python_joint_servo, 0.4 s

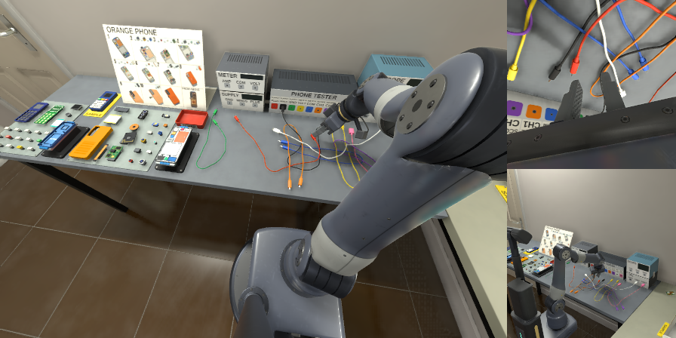R joints 14 21 91 27 61 -80, 502 -20 892, 24 35 -91, -81 58 1, 29. Torso joints 343. Base. Camera 10 162 1355, 53 7 -84, 13 -99 0
arm.servo_j([0.246, 0.360, 1.597, 0.465, 1.071, -1.400])
arm.gripper.move(0.029)
torso.move(0.343)
base.move(0.000, 0.000, 0.000)

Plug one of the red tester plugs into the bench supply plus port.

arm.servo_j([0.215, 0.321, 1.647, 0.415, 0.938, -1.104])
